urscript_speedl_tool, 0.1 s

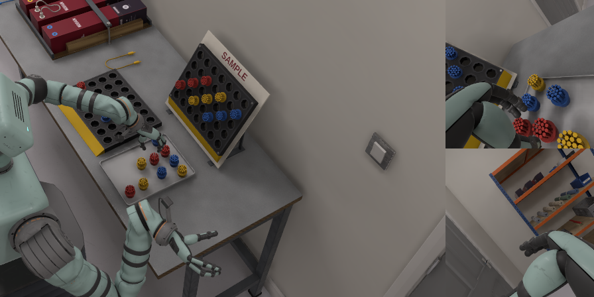R 117 1258 691, 99 8 7, 7 0 -100, 81, tips 13 -10 103, 18 89 104, 3 90 105. L -78 1600 1271, 3 100 0, -100 3 -1, 37, tips 13 -14 105, 21 -64 106, 6 -65 105. Base. Camera 2491, 8 78 63, 99 -11 0

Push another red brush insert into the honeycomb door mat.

speedl(in_tool([0.000, 0.000, 0.000, 0.00, 0.00, 0.00]), a=5) # right
rq_move(0) # right
set_thumb([0.000, 0.000, 0.000]) # right
set_index([0.000, 0.000, 0.000]) # right
set_middle([0.000, 0.000, 0.000]) # right
speedl(in_tool([-0.008, -0.020, 0.056, 0.00, 0.00, 0.00]), a=5) # left
rq_move(136) # left
set_thumb([0.000, 0.000, 0.000]) # left
set_index([0.000, 0.000, 0.000]) # left
set_middle([0.000, 0.000, 0.000]) # left
set_base([0.000, 0.000, 0.00])
